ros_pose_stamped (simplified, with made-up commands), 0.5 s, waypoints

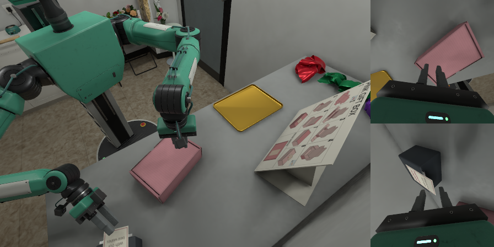R 645 -352 91, 82 0 -58, -52 42 -74, 36. L 674 -38 184, 0 0 -100, -76 -66 0, 20. Base. Camera 933 -253 695, -46 44 -77, 77 63 -9
right_pose: {position: {x: 0.6453, y: -0.3518, z: 0.0907}, orientation: {x: -0.478, y: 0.749, z: -0.247, w: 0.386}}
right_gripper: {position: 0.0359}
left_pose: {position: {x: 0.6738, y: -0.0384, z: 0.1839}, orientation: {x: -0.910, y: 0.415, z: 0.001, w: 0.002}}
left_gripper: {position: 0.0203}
base: {forward: 0.0000, left: 0.0000, turn_left: 0.000}

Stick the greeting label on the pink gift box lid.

right_pose: {position: {x: 0.6598, y: -0.3633, z: 0.0840}, orientation: {x: -0.478, y: 0.749, z: -0.248, w: 0.387}}
right_gripper: {position: 0.0299}
left_pose: {position: {x: 0.6734, y: -0.0385, z: 0.1840}, orientation: {x: -0.909, y: 0.417, z: 0.000, w: 0.002}}
base: {forward: 0.0001, left: 0.0000, turn_left: 0.000}
